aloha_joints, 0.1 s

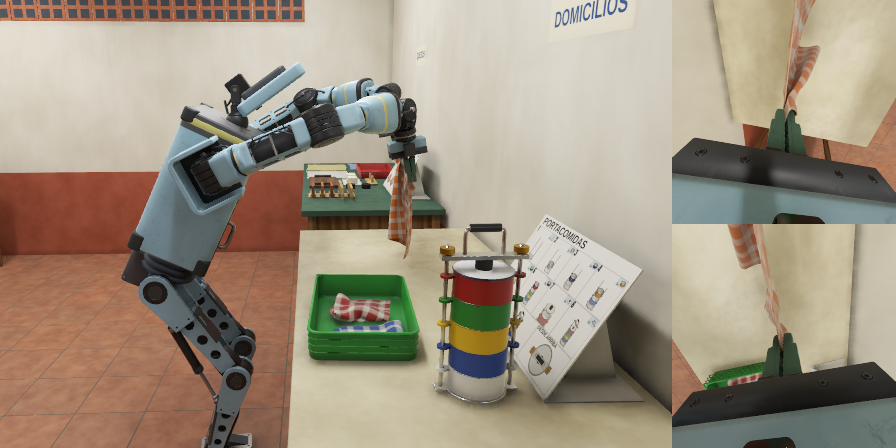R joints 142 18 -108 63 109 -83 -49, 647 -139 304, 20 4 -98, 98 0 20, 2. L joints 149 3 -120 48 124 -85 -64, 652 82 348, 21 2 -98, -96 20 -20, 2. Torso joints 413. Base. Camera 264 -1730 580, 9 96 -25, 100 -9 0
[2.593, 0.054, -2.103, 0.833, 2.164, -1.479, -1.121, 0.02, 2.471, 0.321, -1.880, 1.102, 1.910, -1.453, -0.847, 0.02, 0.413, 0.000, 0.000, 0.000]

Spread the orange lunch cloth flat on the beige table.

[2.573, 0.029, -2.129, 0.784, 2.133, -1.467, -1.051, 0.00, 2.486, 0.295, -1.906, 1.046, 1.868, -1.487, -0.856, 0.00, 0.413, 0.000, 0.000, 0.000]
